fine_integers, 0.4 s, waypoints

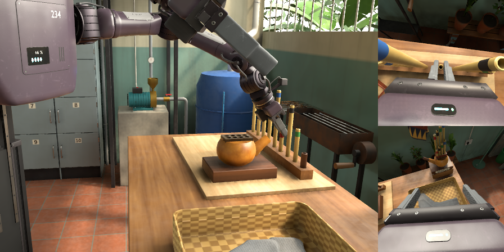R 670 -243 401, 74 20 -65, 26 -96 1, 110. L 655 500 113, 49 30 -82, 52 -85 0, 13. Base. Camera 740 -691 431, -32 91 -26, 94 34 1
66982,-24336,40113,-27334,-3714,-12702,11000,65490,49972,11317,-27451,-7774,-8633,1269,0,0,0

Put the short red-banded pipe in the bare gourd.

67025,-24328,40094,-27326,-3705,-12698,11000,65392,49802,15521,-27453,-7768,-8627,0,5,-8,-1
